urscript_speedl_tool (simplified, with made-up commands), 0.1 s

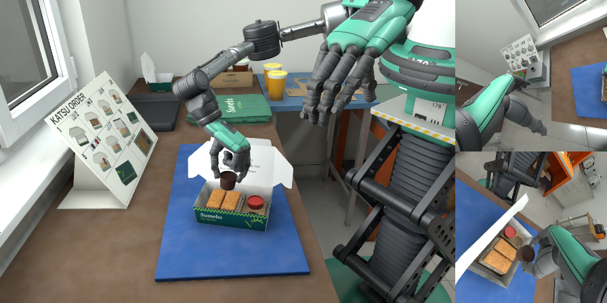R -8 426 665, -15 98 -17, 98 11 -19, 21, tips 16 21 124, 15 71 125, 6 44 67, -10 41 59, -22 41 53. L 154 170 446, 0 100 0, 86 0 51, 96, tips 15 12 123, 21 -106 124, 4 -106 125, -13 -107 122, -28 -104 102. Base. Camera 568, -1 48 88, 100 3 0

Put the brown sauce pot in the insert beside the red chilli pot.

right: speedl(in_tool([0.003, 0.070, 0.036, -0.06, -0.09, -0.70]), a=5)
right: rq_move(238)
right: set_thumb([0.000, 0.000, 0.000])
right: set_index([0.000, 0.000, 0.000])
right: set_middle([0.000, 0.000, 0.000])
right: set_ring([0.000, 0.000, 0.000])
right: set_little([0.000, 0.000, 0.000])
left: speedl(in_tool([0.000, 0.000, 0.000, 0.00, 0.00, 0.00]), a=5)
left: rq_move(0)
left: set_thumb([0.000, 0.000, 0.000])
left: set_index([0.000, 0.000, 0.000])
left: set_middle([0.000, 0.000, 0.000])
left: set_ring([0.000, 0.000, 0.000])
left: set_little([0.000, 0.000, 0.000])
set_base([0.000, 0.000, 0.00])
